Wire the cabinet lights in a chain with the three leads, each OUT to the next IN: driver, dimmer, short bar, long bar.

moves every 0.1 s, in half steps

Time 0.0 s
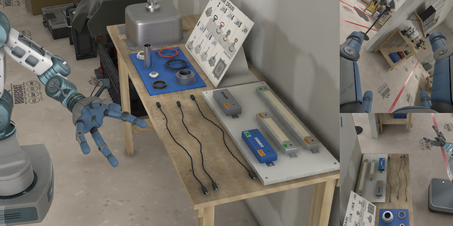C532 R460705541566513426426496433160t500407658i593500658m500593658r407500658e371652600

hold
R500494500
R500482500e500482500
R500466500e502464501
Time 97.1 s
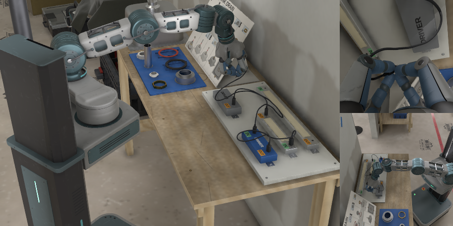C532 R561745705528594519436503577006t500483653i508500650m500508650r484500654e474681668

R575502516484494464500t500527481i469500472m500469472r541500465
R573506516484494464500
R569510514484496464500
R563514513483496466500
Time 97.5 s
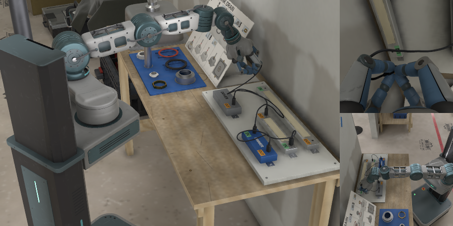C532 R576746708550586511437528573006t500483653i508500650m500508650r484500654e475688676

R553520510484496470500
R538524505488498478500
R524526503492500485500
R512518502
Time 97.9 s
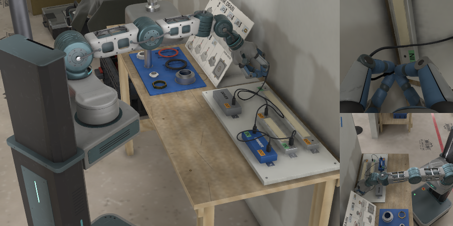C532 R584750709561579505441542569006t500483653i508500650m500508650r484500654e477693681

Rt500526483i471500475m500471475r539500468
Rt500521488i476500482m500477482r533500476
Rt500516492i483500489m500483488r527500483
Rt500511495i490500494m500490494r519500489
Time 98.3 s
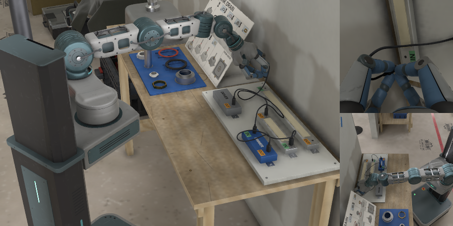C532 R584750709562578505441542569007t500482654i509500651m500509650r483500654e477694682

Rt500511495i490500495m500491495r518500490
R501506498i490500494m500490494
R504518493501500502500
R505528489
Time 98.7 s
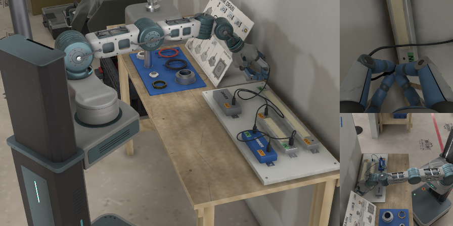C532 R585753708561579505441541569008t500482654i510500651m500509651r483500654e477694681

R505530491
R501526496
R499522498
R500518500501500502500
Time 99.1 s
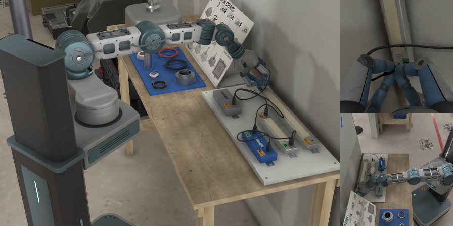C532 R585758707561579505440541569008t500482654i510500651m500509651r483500654e478697681

R500514500501500504500
R500512500498498512500
R500510500498498527500t500514493i486500491m500487491r522500487e542494506
R502510501499500537500t500517491i482500488m500482488r527500483
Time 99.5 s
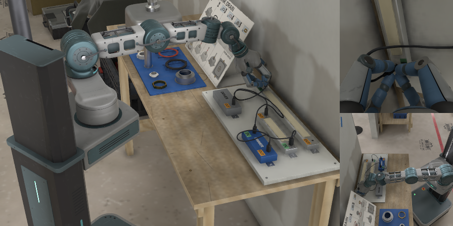C532 R585759707551586505436534569008t500482654i509500651m500509651r483500654e483696681

R502512501498498541500t500521488i477500483m500478483r531500478
R501508502498498541500t500524485i474500479m500474479r535500474
R499510502497498543500t500527483i470500475m500470475r539500469
R498516499498498535500t500529480i467500470m500467470r542500464
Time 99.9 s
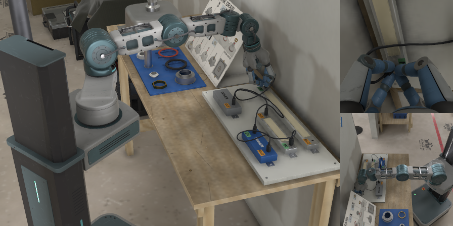C532 R586759707526597504429516568006t500482654i508500651m500508651r484500654e499692683

R494524500498498520500
R490532499i468500471
R492538500
R498530501
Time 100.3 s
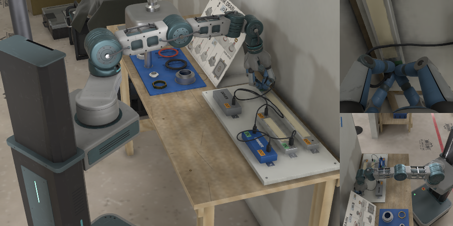C532 R585762707521598504428513568006t500483653i508500651m500508650r484500654e503692682

R498522501
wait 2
R498516501
R498510501
R498502501
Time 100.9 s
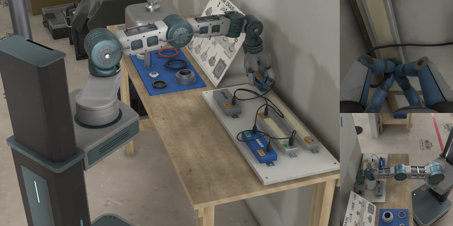C532 R585762707521598504428513568006t500483653i508500651m500508650r484500654e503692682

R498498501
R499498502
hold
Rt500527483i470500474m500470474r539500468
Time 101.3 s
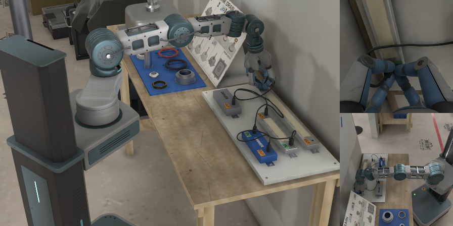C532 R585761707520598504427512568007t500482654i509500651m500508651r484500654e503691682

Rt500522487i475500481m500476481r534500475
Rt500519489i479500484m500479484r530500479
Rt500514493i487500491m500487491r522500486
R499500502t500501500i504500502m500504502r504500498
R499498502t500492503i516500506m500517506r491500503
R499496502t500489503i519500506m500519506r487500503
R500492500t500489503r487500503
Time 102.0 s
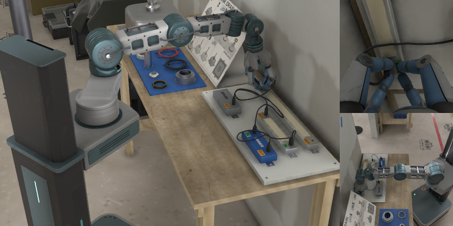C532 R584761707520598504427512568026t500475657i520500655m500520655r477500656e503691682

R496488499t500492502i511500503m500511503r493500502
R489480497i504500501m500505501r498500500
R478472496t500498500m500501500
R470468497t500501500
